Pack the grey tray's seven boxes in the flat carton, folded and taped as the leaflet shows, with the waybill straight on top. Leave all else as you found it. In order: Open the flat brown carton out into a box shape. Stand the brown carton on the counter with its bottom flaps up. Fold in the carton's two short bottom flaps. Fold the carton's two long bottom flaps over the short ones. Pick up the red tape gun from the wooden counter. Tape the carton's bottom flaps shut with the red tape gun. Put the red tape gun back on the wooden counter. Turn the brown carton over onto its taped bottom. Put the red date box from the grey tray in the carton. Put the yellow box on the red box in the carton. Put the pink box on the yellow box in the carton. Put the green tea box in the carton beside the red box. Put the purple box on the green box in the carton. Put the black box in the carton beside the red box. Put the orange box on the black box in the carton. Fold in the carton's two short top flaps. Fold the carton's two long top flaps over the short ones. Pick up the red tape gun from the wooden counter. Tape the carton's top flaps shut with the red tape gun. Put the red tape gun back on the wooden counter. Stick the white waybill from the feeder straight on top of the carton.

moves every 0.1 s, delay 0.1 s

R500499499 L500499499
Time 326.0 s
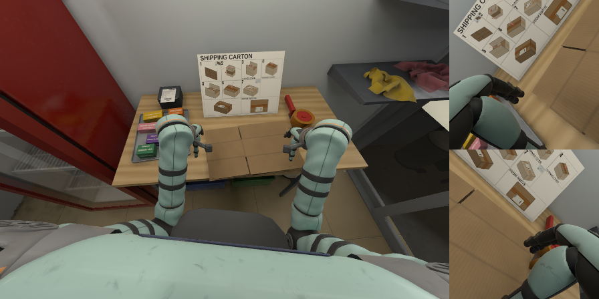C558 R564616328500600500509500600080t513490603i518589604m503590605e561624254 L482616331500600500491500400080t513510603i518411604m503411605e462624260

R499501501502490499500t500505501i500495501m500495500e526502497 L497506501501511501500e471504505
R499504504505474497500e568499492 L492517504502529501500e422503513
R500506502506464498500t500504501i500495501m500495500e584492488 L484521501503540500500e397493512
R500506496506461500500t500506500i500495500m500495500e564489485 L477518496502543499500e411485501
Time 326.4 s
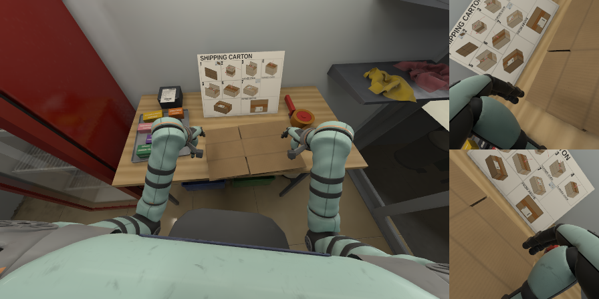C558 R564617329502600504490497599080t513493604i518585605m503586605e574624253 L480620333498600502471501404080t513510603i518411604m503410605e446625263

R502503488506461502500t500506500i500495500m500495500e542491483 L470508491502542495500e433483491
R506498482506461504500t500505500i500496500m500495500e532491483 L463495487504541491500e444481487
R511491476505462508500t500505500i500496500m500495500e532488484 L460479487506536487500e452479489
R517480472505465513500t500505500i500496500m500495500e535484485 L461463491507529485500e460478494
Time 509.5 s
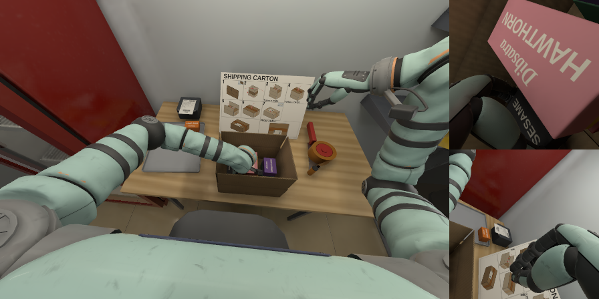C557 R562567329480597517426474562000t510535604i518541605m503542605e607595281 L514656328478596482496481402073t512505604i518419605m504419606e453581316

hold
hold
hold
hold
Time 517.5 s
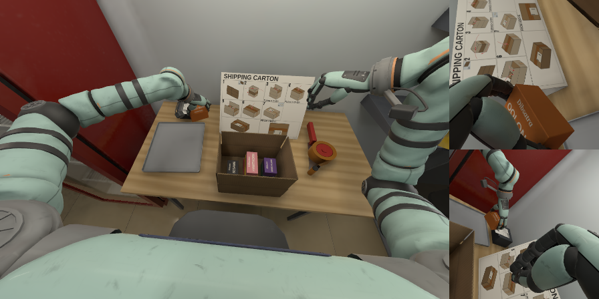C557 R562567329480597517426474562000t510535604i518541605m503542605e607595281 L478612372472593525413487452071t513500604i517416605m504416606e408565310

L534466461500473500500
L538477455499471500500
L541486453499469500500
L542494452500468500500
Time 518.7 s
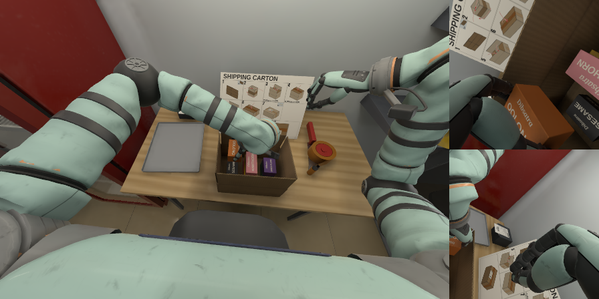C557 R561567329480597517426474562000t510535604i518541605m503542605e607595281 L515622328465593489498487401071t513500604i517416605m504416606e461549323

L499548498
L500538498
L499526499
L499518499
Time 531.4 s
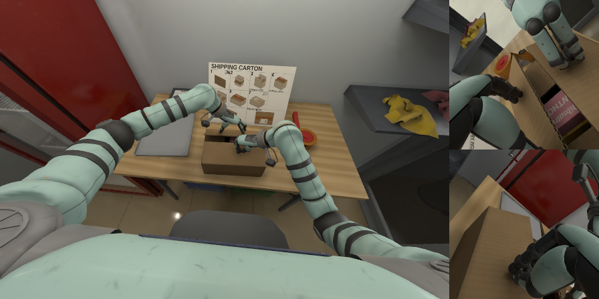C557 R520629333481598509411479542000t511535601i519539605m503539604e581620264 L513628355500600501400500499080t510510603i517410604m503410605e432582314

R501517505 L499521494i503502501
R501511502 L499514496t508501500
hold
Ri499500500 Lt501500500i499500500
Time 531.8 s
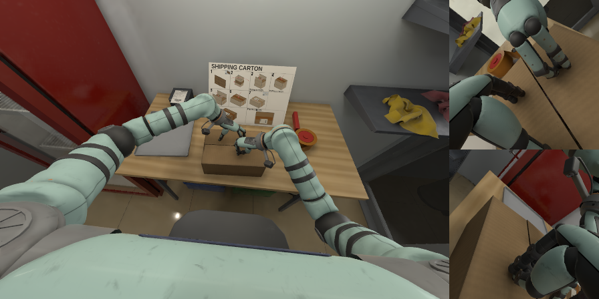C557 R520634335481598509411479541000t511535601i519539604m503540604e582620263 L513634353501600501400501498080t518512603i519412605m502409605e431586312

Lt499499500m501502501
R501498499t501500500 L499499500t497496501i498503501m501505501
R502485494t501492502i501507502m498511504 L495486506t495491502i499508501m501510501
R504469488t500477503i502521504m498527505 L489472512t495486502i499512501m501513501
R510459487t501468502i501534502m499533502 L483462511t496484501i500511500m500512500
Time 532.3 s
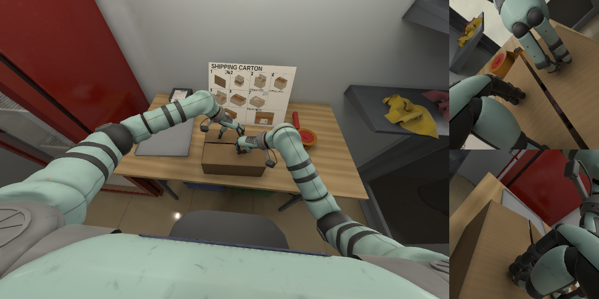C557 R521631334482598509411479542000t510534601i518540605m502542606e583620263 L512632354501600500400501498080t517509604i518414605m503413605e430584313

R518455490t501473500i500528500m500527499e522486514 L478456506i500510500m500511500
R525451494t501484499i499519499m502520496e527481518 L473453499t500491500i500509500m500511500
R531449497i499511497m502509497e532474520 L468450493t500499500i500502500m500502500
R534449499499501500500i499506498m502503499e535469520 L466450490499498499500t500491499i500506499m500503499
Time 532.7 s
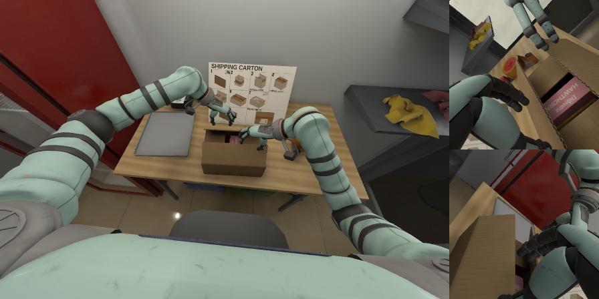C557 R528613330482598509412479542055t512504603i519569608m501575607e593614268 L503614356500600501400500499053t513494605i518428606m503427606e422574314

R536450502499502500500t500500501m501498500e535465519 L466450488500495498500t500497500i500502500m500503500
R538452507499503499500e533463517 L465452484501490495500t500497500i500503500m500504500
R539455511498505498500t501501501e530461515 L464454480501485492500t500496500i500504500m500503500
R539457513498507497500m500499499e527460511 L462455477501481490500t500500499i500501500
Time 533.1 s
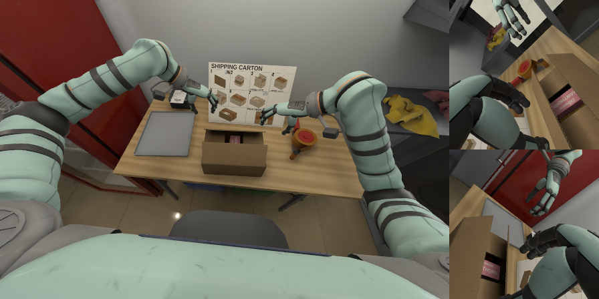C557 R546589332483598509413481546061t512502604i518575606m503577606e608599276 L486590350506600503401506487044t513489605i518432606m503432605e404563308

R540457513499507497500e524460509 L462456475502479489500t500501500
R540457513499507498500e521461507 L463457474502479489500t500502500i500498500
R537461513499506498500i500501500e517464506 L466460476501481490500
R524475508499504498500e509477504 L480474486501488493500
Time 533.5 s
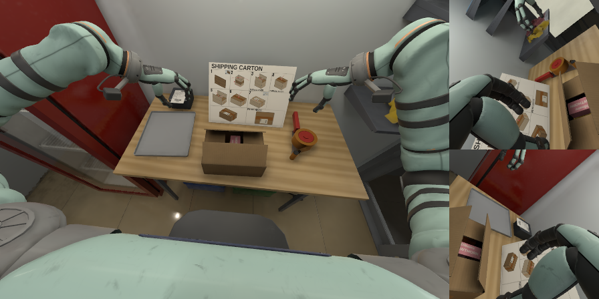C557 R564571339487599508418485555060t513502604i518575606m503576605e620582280 L470572340520597511412523458043t513489604i518433605m503432605e384551289

Re502492502 L494491496
hold
L500499501
R500499499 L500498499
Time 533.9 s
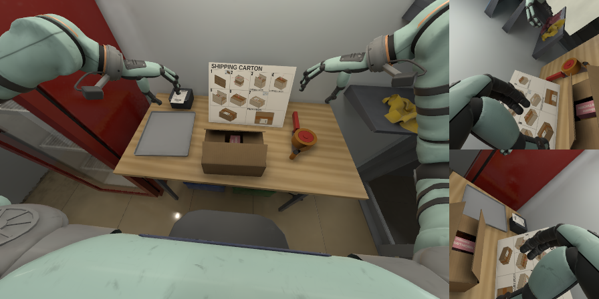C557 R568567341489599507419486557061t513502604i518576606m503576605e622576281 L467568338523596513416526452044t513489604i518432605m503432605e379546280

hold
hold
R501498497
hold
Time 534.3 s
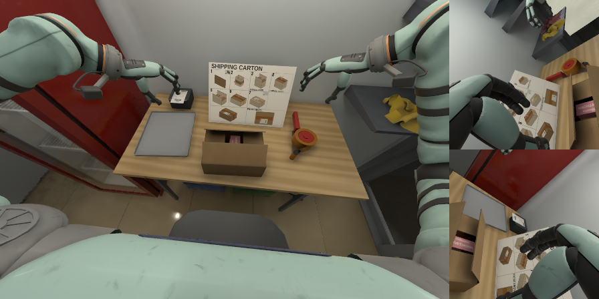C557 R568567340489599508419486557061t513502604i518576606m503576605e622576281 L467567338523596513416526452044t513489604i518432605m503432605e379545280

hold
hold
R499501499e503499498 L500500499
R499505498e510494494 L500505499e500507502
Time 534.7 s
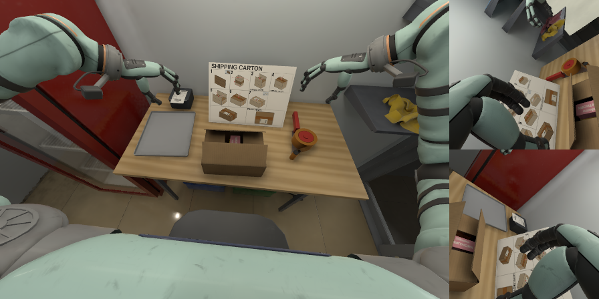C557 R568567340489599508419486557061t513502604i518576606m503576605e622576281 L467567338523596513416526452044t513489604i518432605m503432605e379545280

R500511498e514495492 L500511499e500513502
R501517499e514500492 L500517499e500518502
R501522500e513505493 L500522499499500500500e500522502
R501525500e511509494 L500525499e500523502
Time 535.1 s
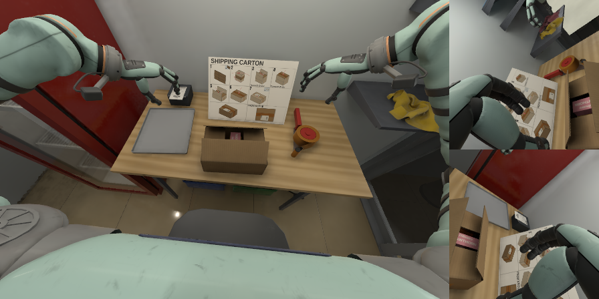C558 R568568339489599508419487557061t513502604i518576606m503576605e627568276 L467568337523597513416526452044t513489604i518432605m503432605e379544279

R500523500e508511496 L500524500e499523502
R500520499e506511498 L500520499e500520502
R500518498e506512498 L500518498e499518502
R500518498e505513499 L500518498e500519502
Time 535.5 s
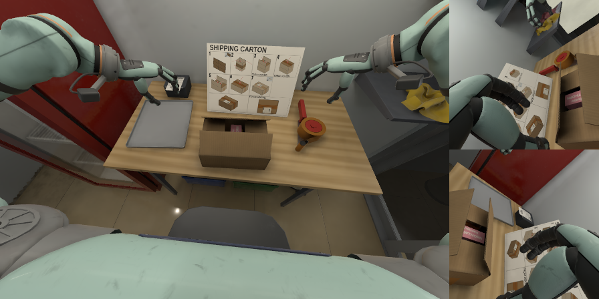C559 R568569336489599508419487557061t513502604i518576606m503576605e631563271 L467569334523597512416526452044t513489604i518432605m503432605e378544276

R500519499e504513500 L500518499e500519503
R500517499e504512500 L500517499e500517502
R500516499e504512500 L500517499e499517502
R500517499e504512500 L500517499e499517502
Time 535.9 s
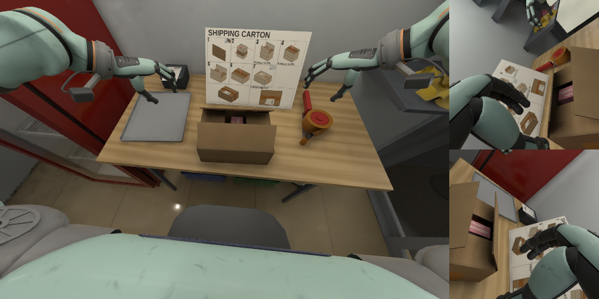C561 R567568333489599508419487557061t513502604i518576606m503576605e633559267 L466568330523597512416526452044t513489604i518432605m503432605e378542273

R500517498e504512500 L500517499e499517502
R500516498e504512501 L500517499e499516502
R500517499e504512500 L500518498e499517501
R500516498e504509499 L500515498e499515501
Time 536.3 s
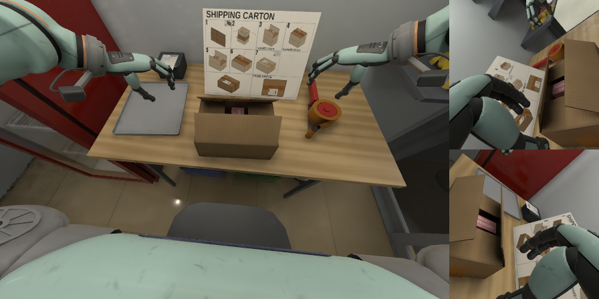C563 R567567328489599508419487557061t513502604i518576606m503576605e634554262 L466567326523597512416526452044t513489604i518432605m503432605e377539269

R500510497e504506500 L499510498e500511500
Re503503501 L500504497501500500500e499507500
L500499498e500505501
Le500501501
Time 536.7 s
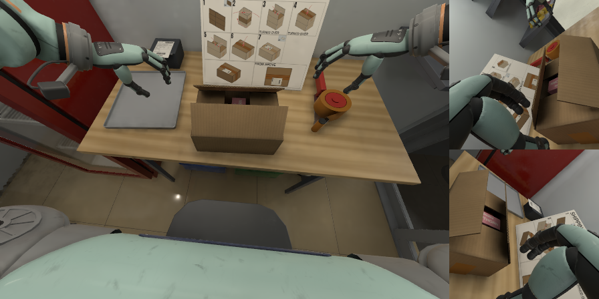C565 R567563324489599508419486557061t513502604i518576606m503576605e636549257 L466563322523597513416526452044t513489604i518432605m503432605e376536264

hold
hold
hold
B505498500
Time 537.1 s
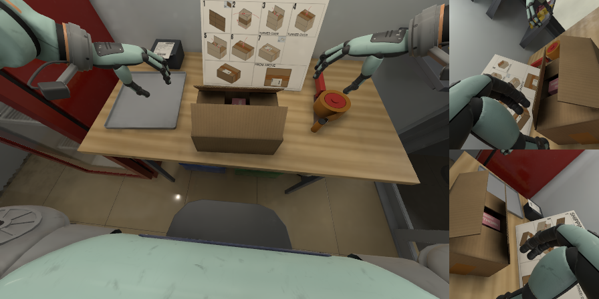C564 R567563324489599508419486557061t513502604i518576606m503576605e636549258 L466564322523596513416526452044t513489604i518432605m503432605e376537265

B517494500
B531489500
B539486500
B538486500
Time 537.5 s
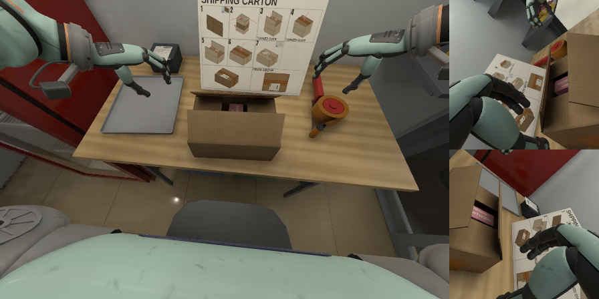C564 R567563325489599508419486557061t513502604i518576606m503576605e637550261 L466563323523596514416527452044t513489604i518432605m503432605e378537268

B529489500
R498496493 B515495500
hold
hold
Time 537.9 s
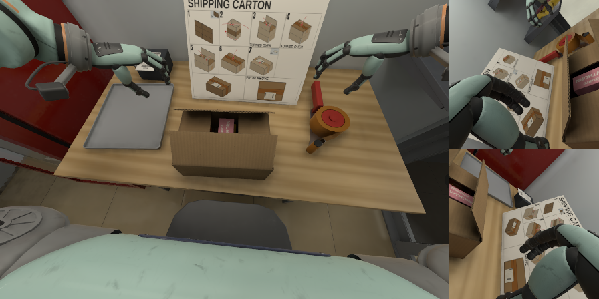C565 R566564323488599507419486557061t513502604i518576606m503576605e634549254 L465564321522597512416525452044t513489604i518432605m503432605e374536261

hold
hold
hold
hold
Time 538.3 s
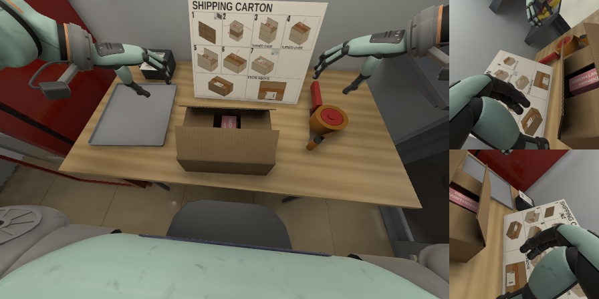C564 R567564325489599508419487557061t513502604i518576606m503576605e636549259 L466564323523596513416526452044t513489604i518432605m503432605e377537266

hold
hold
hold
R513511516499493498500
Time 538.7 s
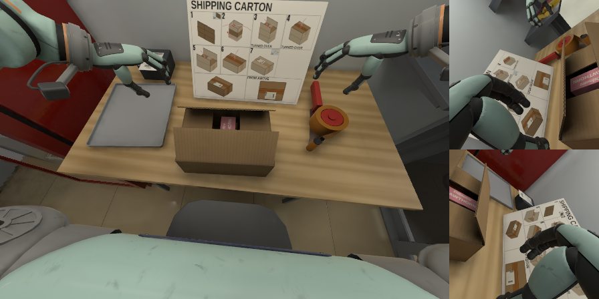C564 R567563324489599508419486557061t513502604i518576606m503576605e636549258 L466564322523596513416526452044t513489604i518432605m503432605e376537265

R527523533498487496500
R532528538498485496500
R532527537499485496500
R531526536500485495500
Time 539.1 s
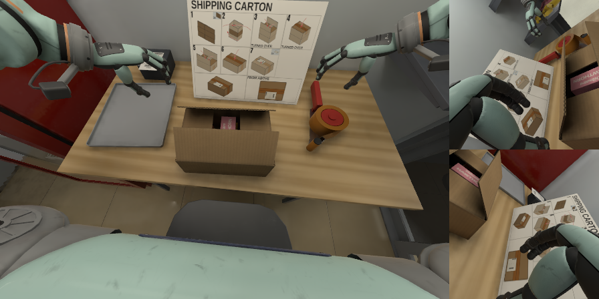C564 R578573337492600503409492541061t513502604i518576606m503576605e632556265 L466564322523597513416526452044t513489604i518432605m503432605e376537265

R530527535500485495500
R528531532499486495500
R524536528499488495500
R515542518500492496500
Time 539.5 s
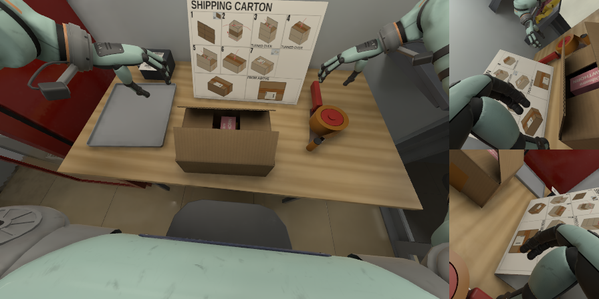C564 R591587353497600500402497520061t513502604i518576606m503576605e622560279 L466564322523597513416526452044t513489604i518432605m503432605e376537265

R507544507
R503528501501499498500
hold
hold
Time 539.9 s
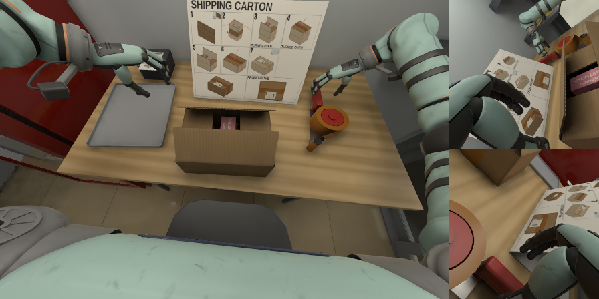C564 R594602356500600499401500514061t513502604i518576606m503576605e616566284 L466564322523597513416526452044t513489604i518432605m503432605e376536264

hold
hold
hold
R500499500
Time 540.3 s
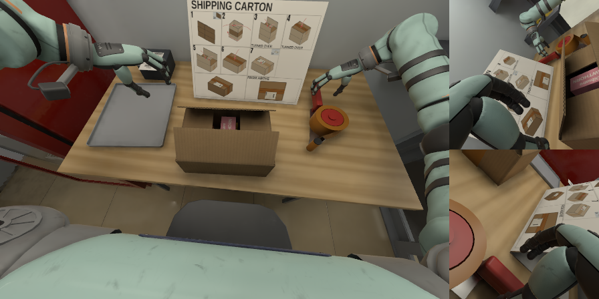C564 R594602356500600500401500514061t513502604i518576606m503576605e616566284 L466564322523597513416526452044t513489604i518432605m503432605e376537265

R500499501
hold
hold
R499500499
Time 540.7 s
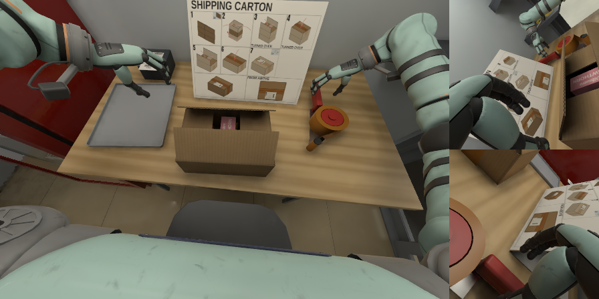C564 R594602357500600500401500515061t513502604i518576606m503576605e615566284 L466564322523597513416526452044t513489604i518432605m503432605e376537265

R499512499
R499524499
R499527499
R500524499
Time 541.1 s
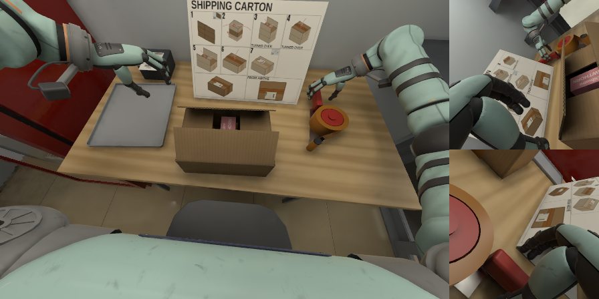C564 R594610357500600500401500514061t513502604i518576606m503576605e614569284 L466564322523597513416526452044t513489604i518432605m503432605e376537265

R500519499
R500513499
R499506499
hold
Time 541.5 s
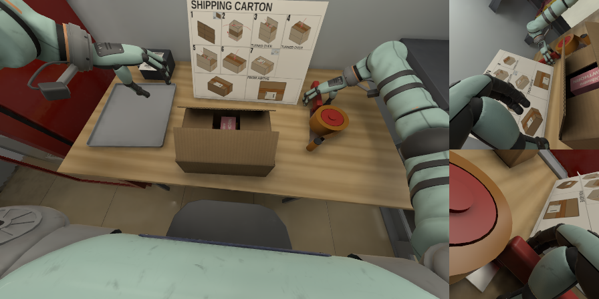C564 R594618357500600500401500514061t513502604i518576606m503576605e612573284 L466564322523597513416526452044t513489604i518432605m503432605e376537264

R500499498
hold
Rt500507500i500494499
Rt500521500i500482500m500493500
Rt499526500i501486501m500487501
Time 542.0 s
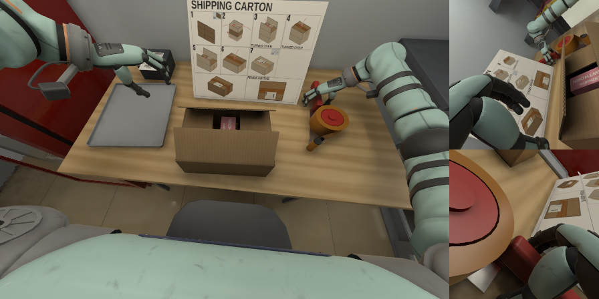C564 R594618357500600500401500515059t513503604i518575606m503576605e612573284 L466564322523597513416526452044t513489604i518432605m503432605e376537265

Rt502533494i501481497m500501500
Rt505535486i500481495
Rt502503497i499482494m500498499
Rt500494503i498482493m500487501
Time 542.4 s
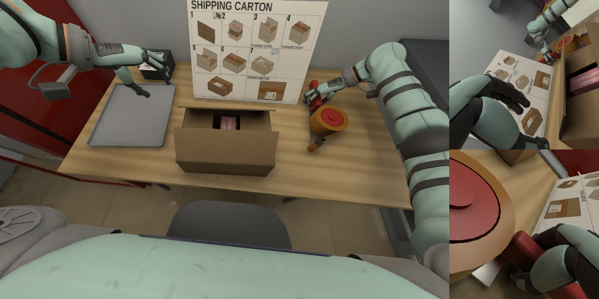C564 R594618357500600500401500515012t514538600i519553604m503573605e612573284 L466564322523597513416526452044t513489604i518432605m503432605e376537265

Rt501506501i498483492
Rt504525488i498484490
Rt504528485i498485489m500498500
Rt503523487i499485489m500503501
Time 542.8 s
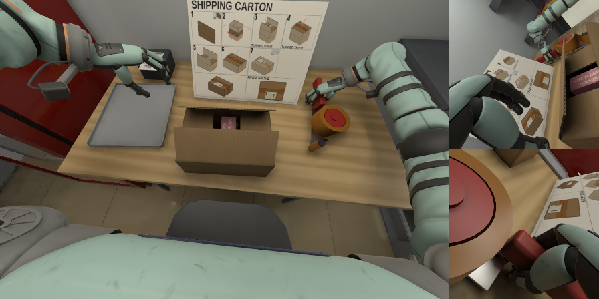C564 R594618357500600500401500515003t514535602i518542599m503560606e613573284 L466564322523596513416526452044t513489604i518432605m503432605e376537265

Rt503519489m500506501
Rm500507502
Rt502506497i500497499m500506500
Rt503479502i500510501m500515500
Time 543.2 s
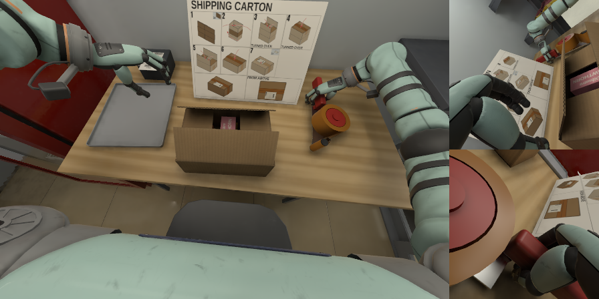C564 R594618357500600500401500515003t513536601i517542598m503562606e612573284 L466564322523597513416526452044t513489604i518432605m503432605e376537265

Rt507466503i500513503m500515500
Rt509467502i499517505m500516499
Rt502477500i498518504m500517498
Rt496489499i499519502m500514498
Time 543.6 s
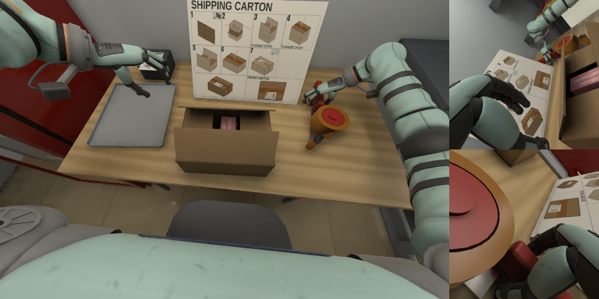C564 R594618357500600500401500515048t520506605i517556602m503577605e612573284 L466564322523596513416526452044t513489604i518432605m503432605e376537265

Rt493498500i500515500m500504500
Rt495499500i502511500m500492501
Ri502505501m500488501
Rt499498501i501501502m500489501
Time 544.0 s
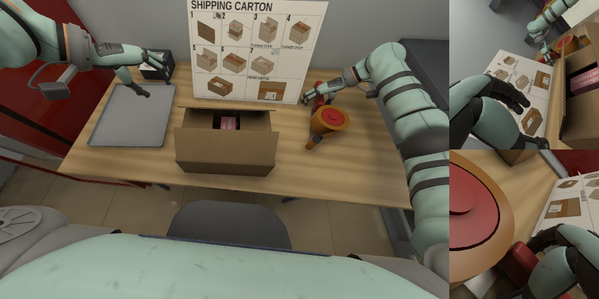C564 R594618357500600500401500514065t514500604i516573603m503584605e612573284 L466564322523597513416526452044t513489604i518432605m503432605e376537265

Rm501486500
hold
Rm501491500
R501499499m500499500
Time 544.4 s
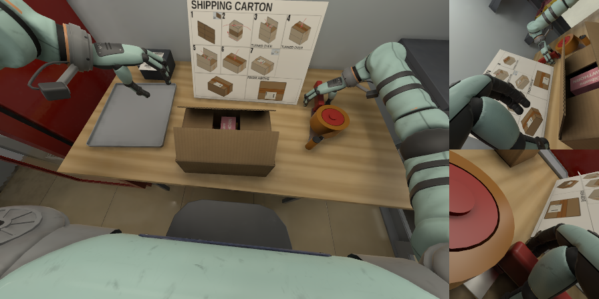C564 R594618357500600500401500515060t513498605i517574605m504567605e612573284 L466564322523597513416526452044t513489604i518432605m503432605e376537265

R504497500500503500500m499507500
R507496500500506500500m499514500
R506497500m499510500
R502498499t500500499m500503500
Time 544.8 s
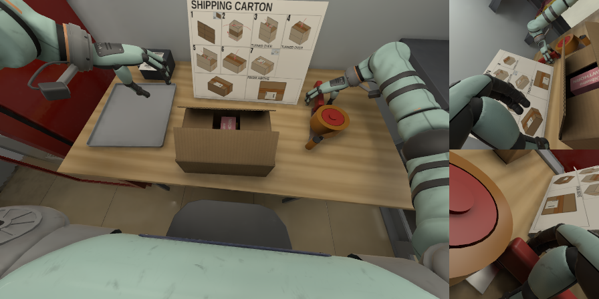C564 R596617357500600500402500520063t513498605i517574605m503575605e613573284 L466564322523596513416526452044t513489604i518432605m503432605e376537265

Rm500498500
R500498499500501500500m500497500
Rt500499500
Rt500507500i500494500m500494500
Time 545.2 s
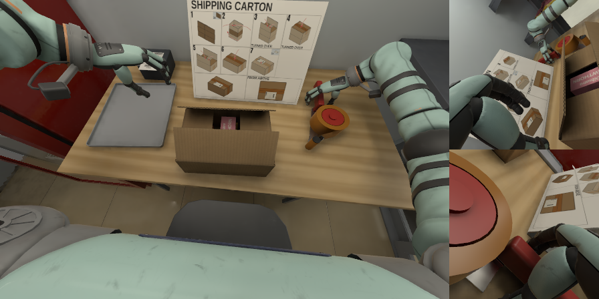C564 R596617358500600500402500520063t513499604i517574605m503575605e613573284 L466564322523597513416526452044t513489604i518432605m503432605e376537265

Rt500520500i501486500m500486500
Rt499529501i502486501m500487501
Rt501533496i501481497m500482495
Rt504535488i500481495m501482493
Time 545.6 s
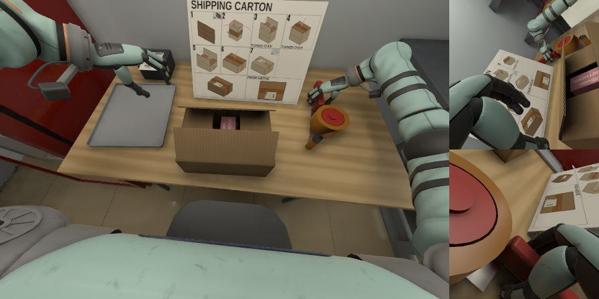C564 R596617358500600500402500521031t512518605i519561606m503563606e613573284 L466564322523597513416526452044t513489604i518432605m503432605e376537265

Rt506534483i499482494m501483492
Rt506532480i498482493m501484491
Rt506527476i498483492m500485490
Rt507524473i498483491m500487488
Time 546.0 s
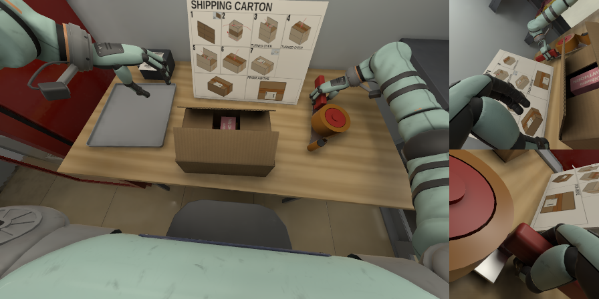C564 R596617357500600500402500521000t515545596i519550603m504543596e613573283 L466564322523597513416526452044t513489604i518432605m503432605e376537264

Rt506523479i498483492m500488488
Ri498482491m501489487
Rt505517485m503491487
Rm504491487
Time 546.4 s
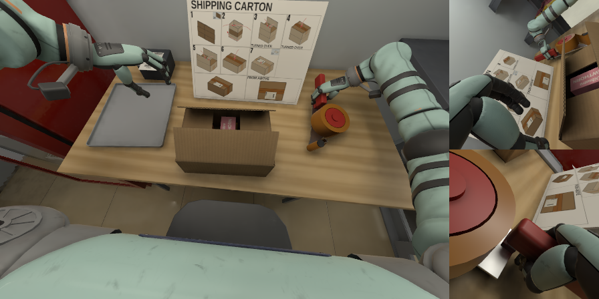C564 R596617358500600500402500520000t517550592i520552603m504533585e613573283 L466564322523597513416526452044t513489604i518432605m503432605e376537264

Ri494484492m504493487
Rm502493486
R499497498t504517485
hold
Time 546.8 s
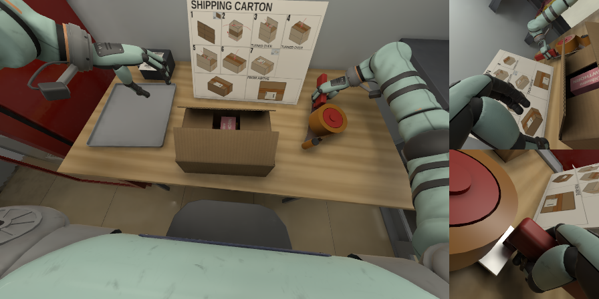C564 R596617358500600500402500520000t516553590i520549601m505531582e613573283 L466564322523597513416526452044t513489604i518432605m503432605e376537264

hold
R500477498
R500457498t509513486
R499449498
